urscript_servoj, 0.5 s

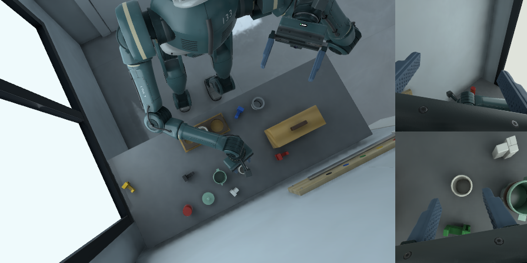R joints 51 8 -56 77 -147 82 31, 573 0 100, 39 15 -91, 35 -94 0, 59. L joints 70 42 -10 144 -111 84 30, 359 123 577, 76 -64 -7, -64 -74 -20, 110. Torso joints 446. Base. Camera 504 -159 1213, -11 3 -99, 33 94 -1
servoj([0.8986, 0.1374, -0.9783, 1.3449, -2.5699, 1.4229, 0.5411]) # right
rq_move(119) # right
servoj([1.2281, 0.7332, -0.1686, 2.5073, -1.9379, 1.4624, 0.5265]) # left
rq_move(0) # left
set_torso([0.446])
set_base([0.000, 0.000, 0.0000])

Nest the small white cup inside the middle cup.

servoj([0.9102, 0.1245, -0.9997, 1.2865, -2.5640, 1.3764, 0.5457]) # right
servoj([1.2266, 0.7331, -0.1675, 2.5065, -1.9373, 1.4613, 0.5249]) # left
